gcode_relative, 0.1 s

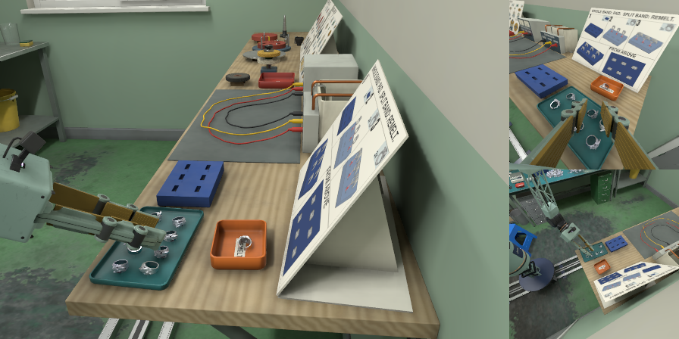R 717 -354 912, 43 -70 -57, -85 -52 0, 37. Base. Camera 172 -602 1295, 89 11 -44, 11 -99 -2

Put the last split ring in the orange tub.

G91 G1 X0.4 Y-0.2 Z-1.4 A0.1 B0.0 C0.1 S36.7
